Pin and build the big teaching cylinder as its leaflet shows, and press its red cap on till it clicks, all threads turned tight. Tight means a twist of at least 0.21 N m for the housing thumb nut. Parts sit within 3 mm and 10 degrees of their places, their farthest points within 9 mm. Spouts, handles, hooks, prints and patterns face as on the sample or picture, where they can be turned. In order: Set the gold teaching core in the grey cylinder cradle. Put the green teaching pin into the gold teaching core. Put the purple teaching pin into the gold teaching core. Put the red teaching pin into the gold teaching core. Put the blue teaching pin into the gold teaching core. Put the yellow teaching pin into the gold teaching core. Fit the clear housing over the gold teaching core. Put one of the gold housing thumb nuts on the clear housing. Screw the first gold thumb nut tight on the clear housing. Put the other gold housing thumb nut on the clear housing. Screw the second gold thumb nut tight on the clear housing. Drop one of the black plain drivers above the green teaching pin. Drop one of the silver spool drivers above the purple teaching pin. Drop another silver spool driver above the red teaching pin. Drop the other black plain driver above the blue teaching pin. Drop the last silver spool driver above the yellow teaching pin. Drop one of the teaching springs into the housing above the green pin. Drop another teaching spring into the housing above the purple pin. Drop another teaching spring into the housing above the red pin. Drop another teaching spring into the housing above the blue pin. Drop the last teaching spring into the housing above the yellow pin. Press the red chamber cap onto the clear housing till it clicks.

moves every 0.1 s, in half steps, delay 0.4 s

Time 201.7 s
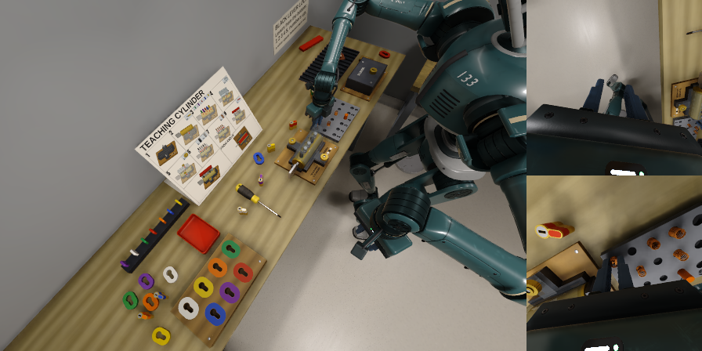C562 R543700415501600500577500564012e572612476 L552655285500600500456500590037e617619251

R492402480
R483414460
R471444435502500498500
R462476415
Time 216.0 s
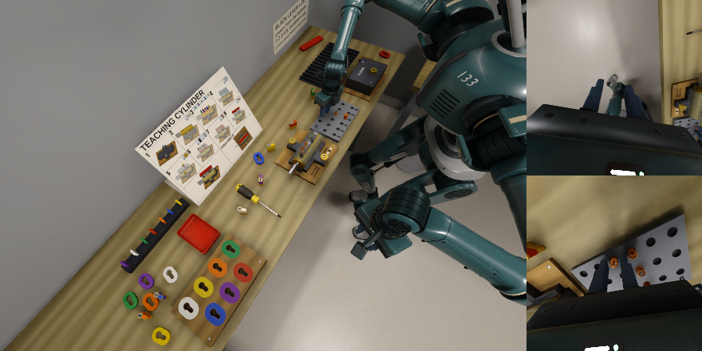C562 R553701429500600501577499564021e580609488 L552655285500600500456500590037e617619251

hold
hold
hold
R500488500
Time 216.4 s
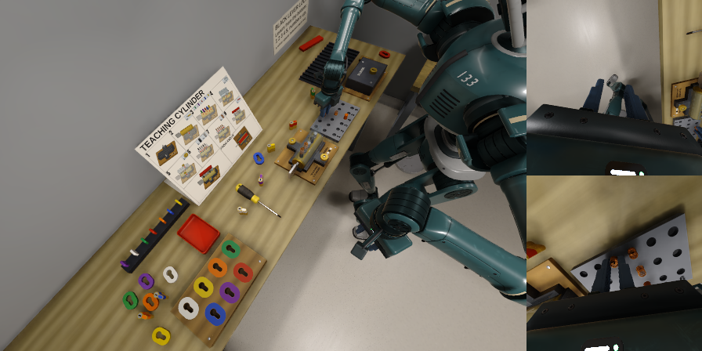C562 R553701429501600501577499564013e580610488 L553655285500600500456500590037e617619251

R500470500
R500444502
R500422502
R502404500
R500398494502500500500e520446502
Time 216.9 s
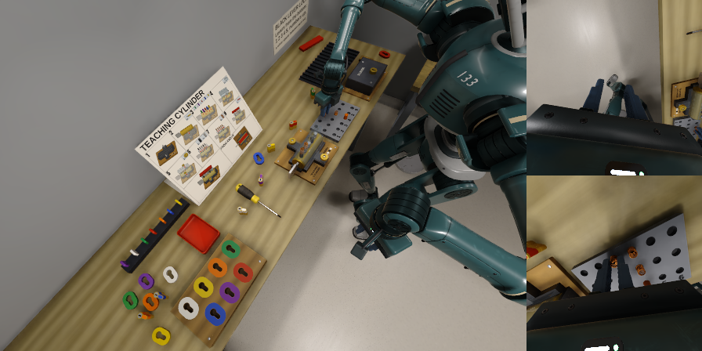C562 R553699429501600501577499564012e580609488 L552655285500600500456500590037e617619251

R490404474
R477418450
R467452425
R458480409
